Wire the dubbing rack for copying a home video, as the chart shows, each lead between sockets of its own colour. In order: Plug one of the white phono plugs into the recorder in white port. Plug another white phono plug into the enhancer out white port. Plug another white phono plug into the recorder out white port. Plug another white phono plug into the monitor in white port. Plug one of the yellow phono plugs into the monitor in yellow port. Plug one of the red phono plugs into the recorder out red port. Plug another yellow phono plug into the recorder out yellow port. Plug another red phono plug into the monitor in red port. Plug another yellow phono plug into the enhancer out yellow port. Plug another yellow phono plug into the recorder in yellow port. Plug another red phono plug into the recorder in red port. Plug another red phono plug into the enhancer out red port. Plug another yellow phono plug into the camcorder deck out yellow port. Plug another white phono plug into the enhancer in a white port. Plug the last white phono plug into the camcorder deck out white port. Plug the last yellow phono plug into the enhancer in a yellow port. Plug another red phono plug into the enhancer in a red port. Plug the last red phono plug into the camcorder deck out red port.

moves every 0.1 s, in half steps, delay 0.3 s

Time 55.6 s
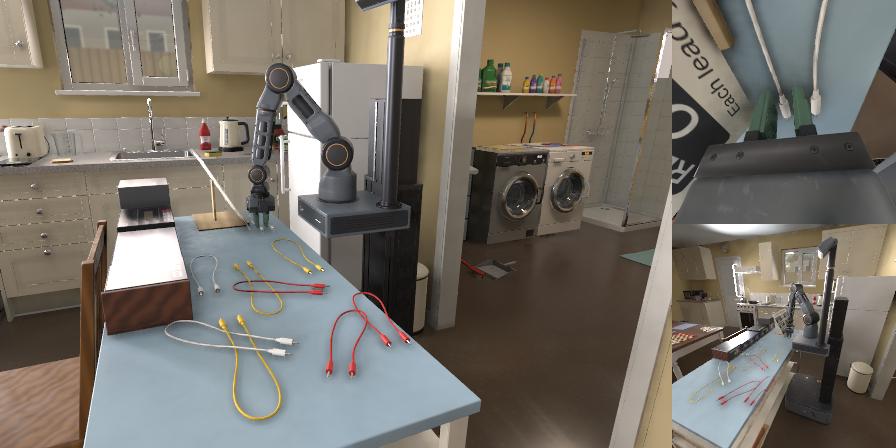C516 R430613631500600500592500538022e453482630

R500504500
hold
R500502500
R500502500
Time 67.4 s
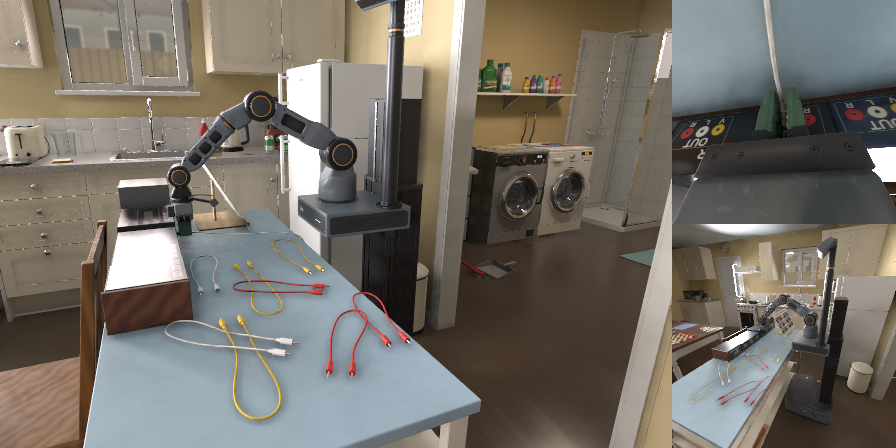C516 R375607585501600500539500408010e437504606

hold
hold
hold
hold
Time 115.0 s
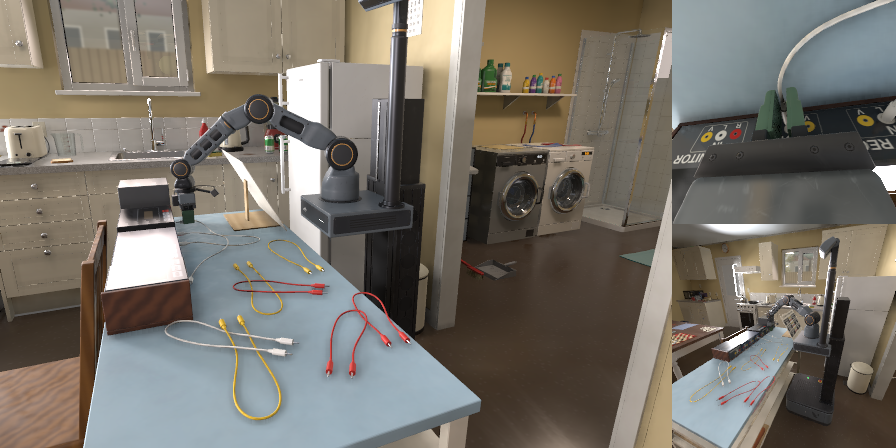C516 R367607617501600500539500408010e435507623

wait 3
R498500499
R495498497
R491498495
R491500495
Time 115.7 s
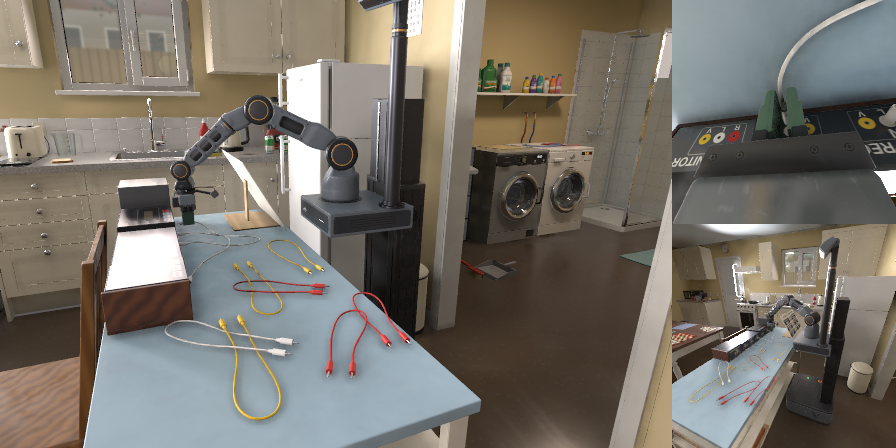C516 R367607617501600500539500408010e435507623

R490502497
R490500497
R490500497
R489498494
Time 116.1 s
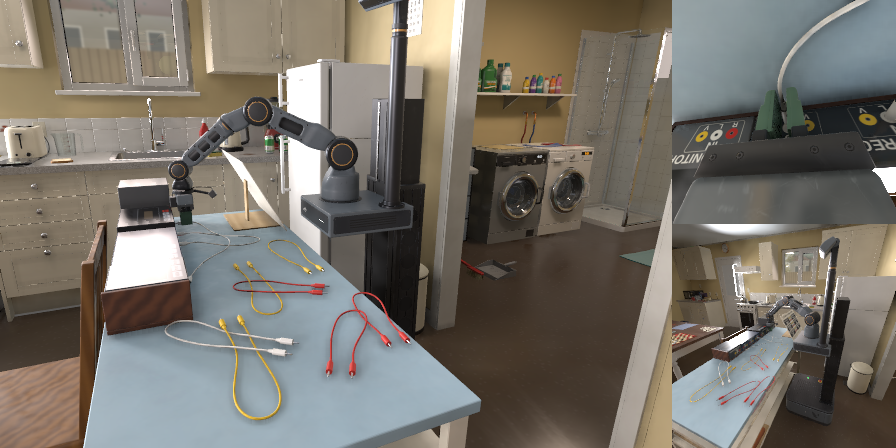C516 R365607616501600500539500408010e434509622

R488498493
R485498494
R485498494
R483498493
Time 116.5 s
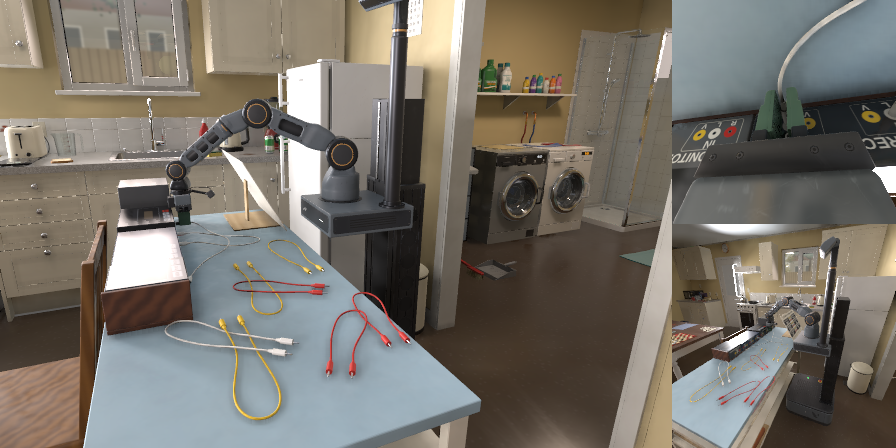C516 R363607615502600501539500408010e433511622

R483498493
hold
hold
R496498498
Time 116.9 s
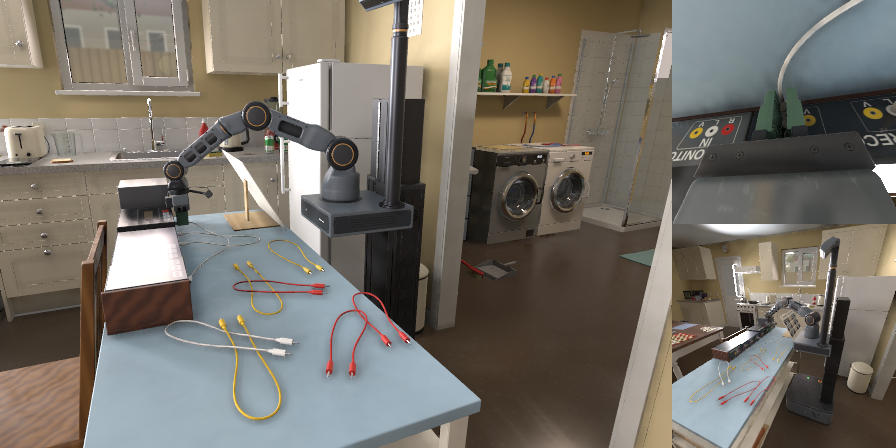C516 R362607615502600501539500408010e432512622

R500498500
hold
hold
R500498500499500502510
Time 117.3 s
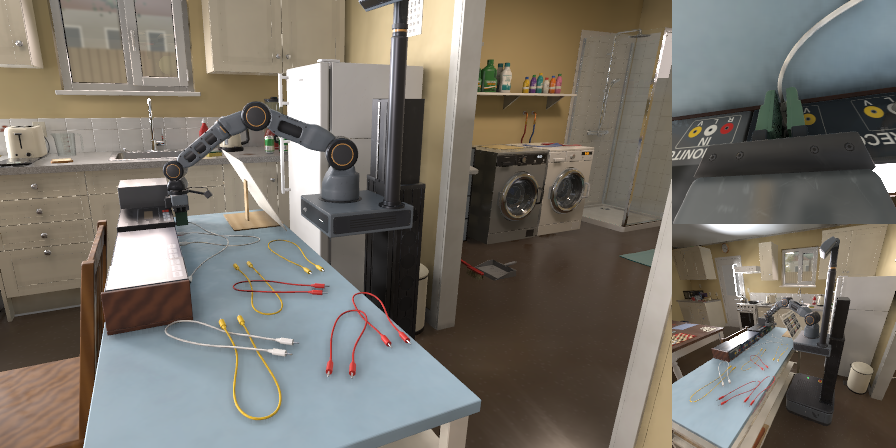C516 R362607615501600501539500408010e432512622

R501498498499500502507
R500496500500500500500
hold
hold
hold
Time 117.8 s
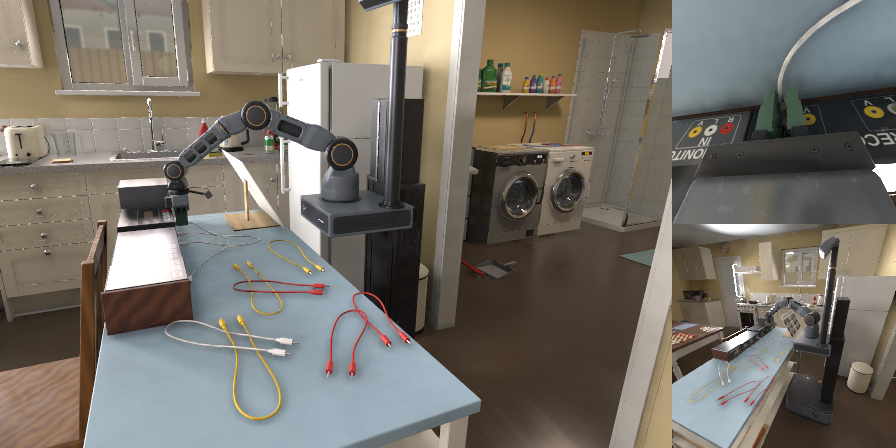C516 R362607615501600500539500408010e433512622

hold
hold
R504476500
R512454495500498500528
R532460469500488500500
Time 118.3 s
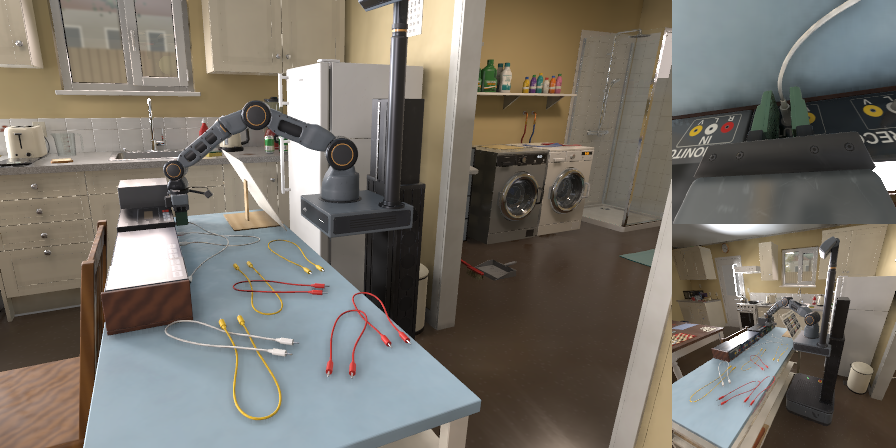C516 R362607615501600500539500408017e433511622

R551482438500476500500
R555496416500468500500
R556498407500462500500
R553500404500462500500
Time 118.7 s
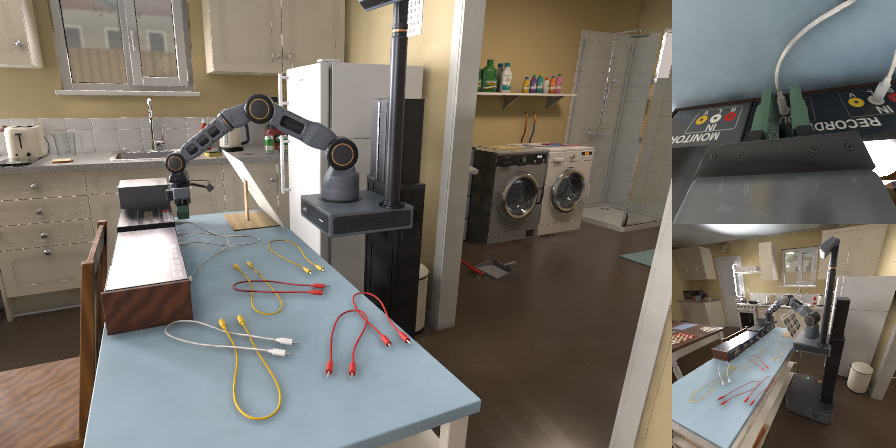C516 R367600611501600500545500411021e438502619

R551502398500462500500
R549502399498462499500
R548502401498462499500
R546500400500460500500
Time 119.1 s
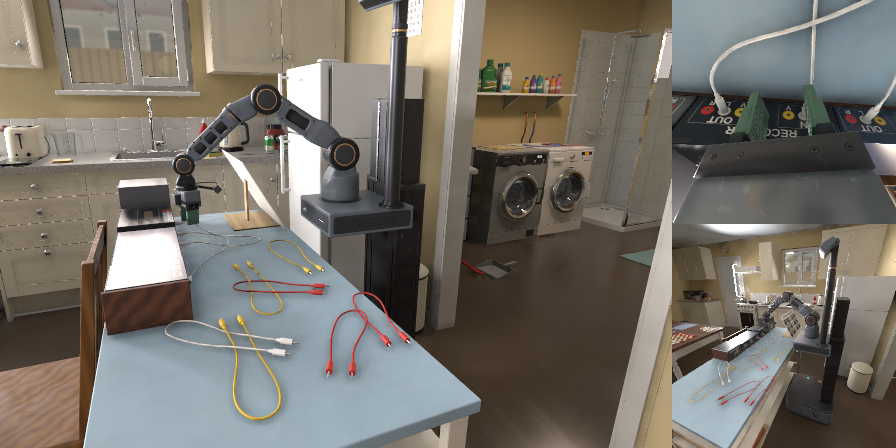C516 R379600590500600501567501426045e443497608

R548502396500460500500
R547502398498462499500
R546502400498462499500
R544502399500460500500
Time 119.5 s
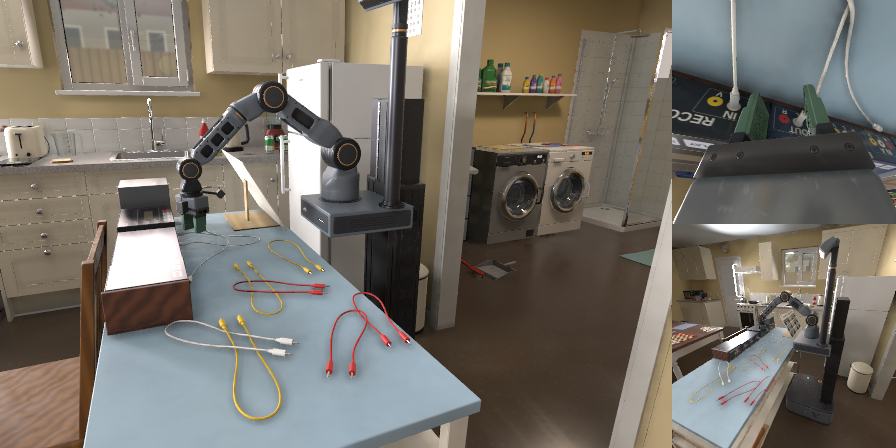C516 R390600568500600501586501449045e448497597

R543502396500460500500
R541502397498462499500
R534502405498466499500
R524502424498472499500
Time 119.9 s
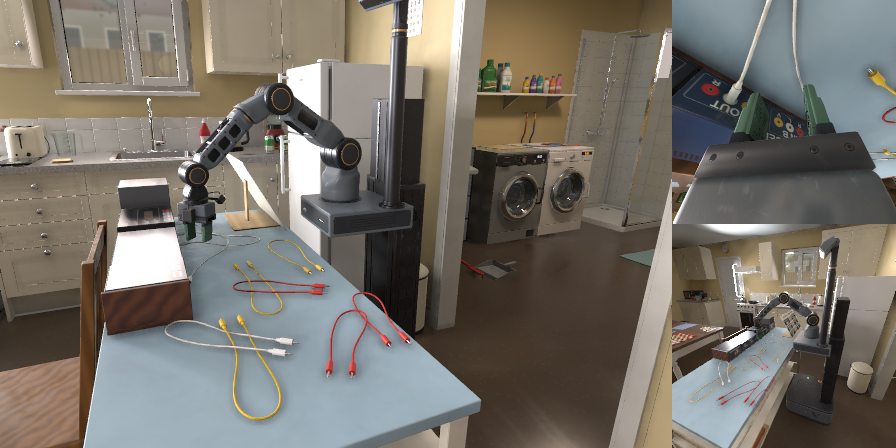C516 R400600546500600501597500477045e453500586

R515502447500480500500
R508500472500490500500
R504500488
hold
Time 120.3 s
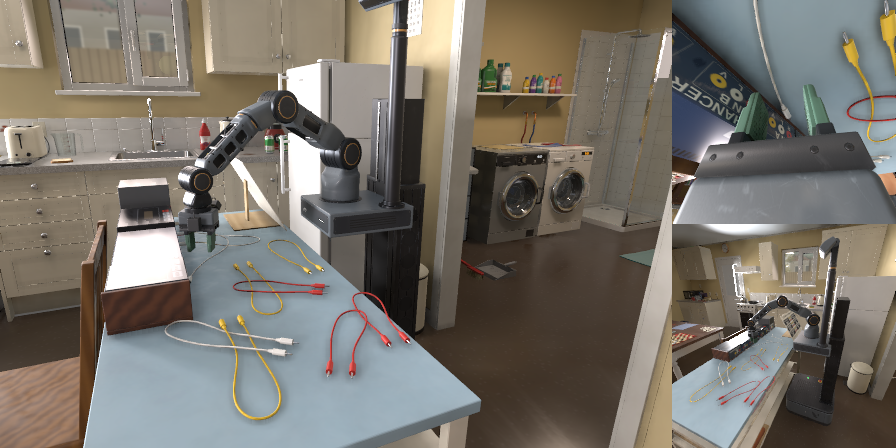C516 R407601528500600500600500500045e456506578

hold
hold
hold
hold
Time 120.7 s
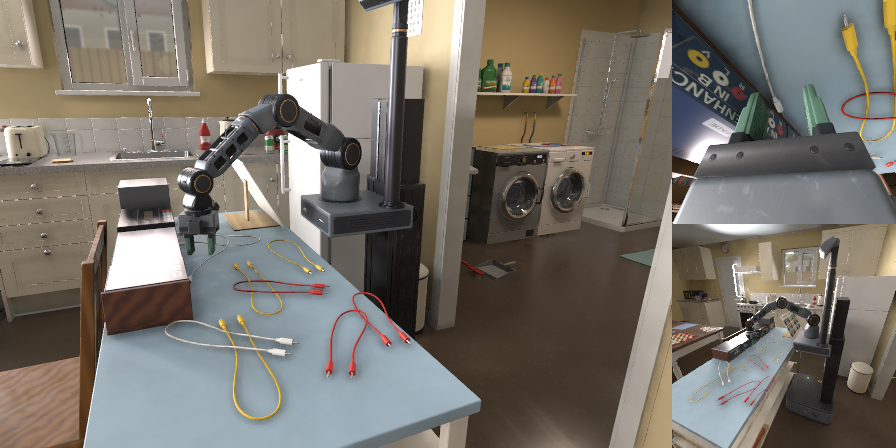C516 R407601525500600500600500503045e456506578

R500524509500498500512
R500550518500498500516
R499558515
R500548509
R500534504
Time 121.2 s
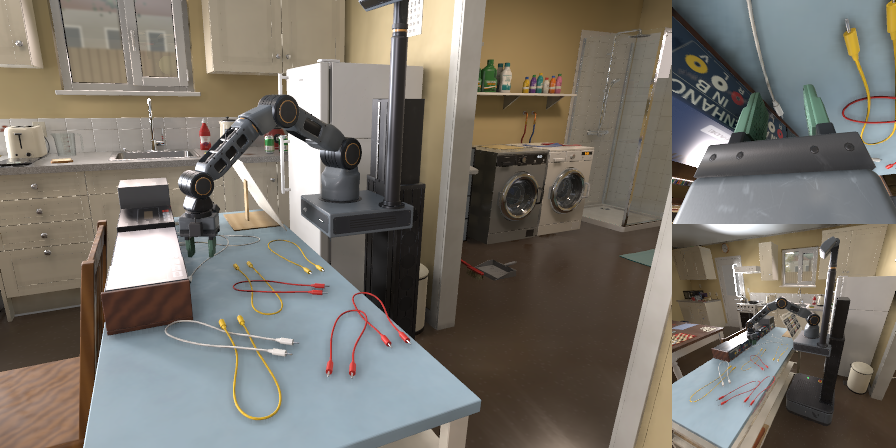C516 R407606527500600500600500504050e455508577

R501524503
R500514500
R501510498
R501508498
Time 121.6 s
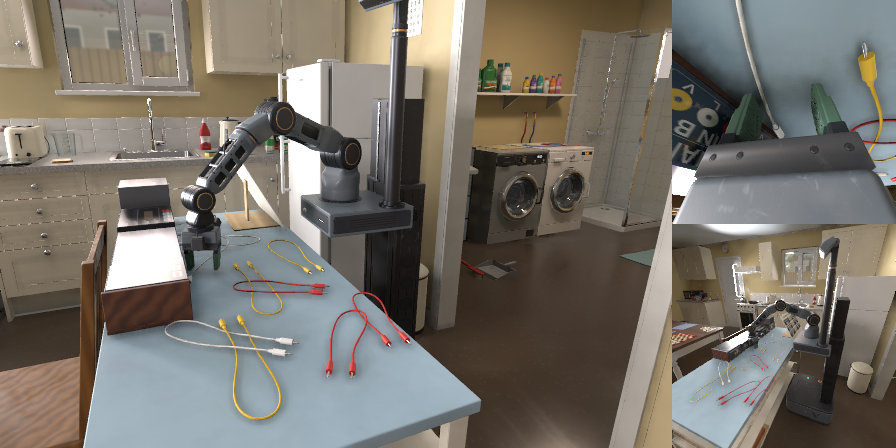C516 R407614528500600500600500504061e453513576

R500508500
hold
hold
hold
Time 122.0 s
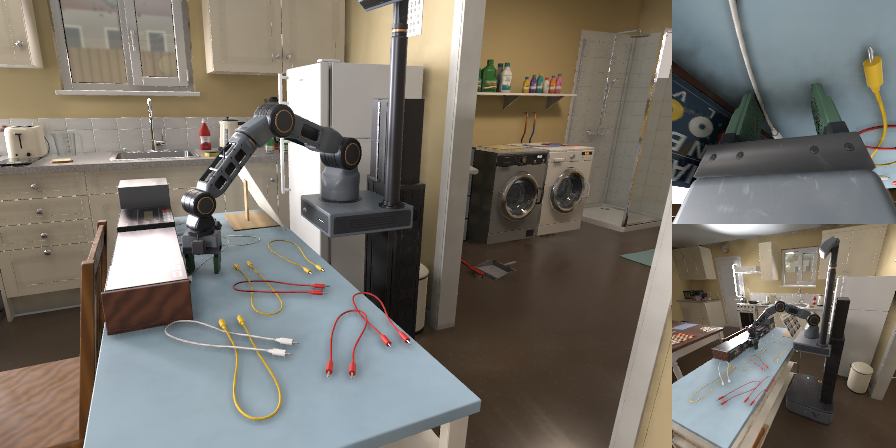C516 R407616528500600500600500504061e453514576

R500502500499500502497
hold
R500502500500500500500
hold
hold
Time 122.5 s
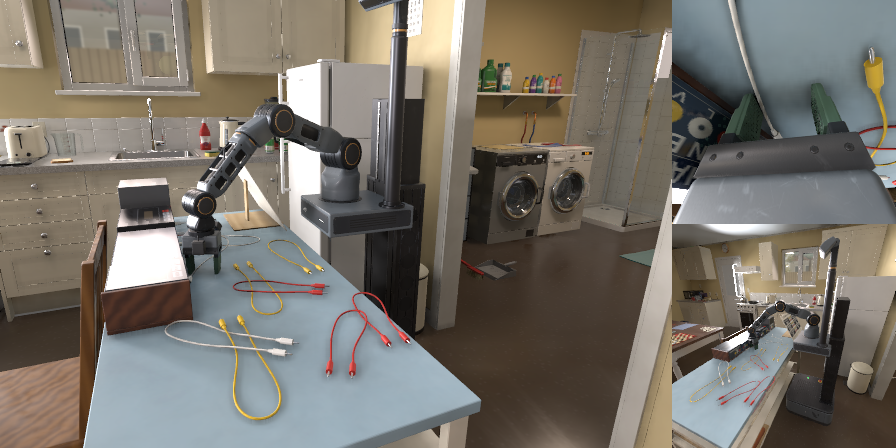C516 R407616528500600500600500504061e453514576

R499502502500500500497
hold
R497502501500500500497
hold
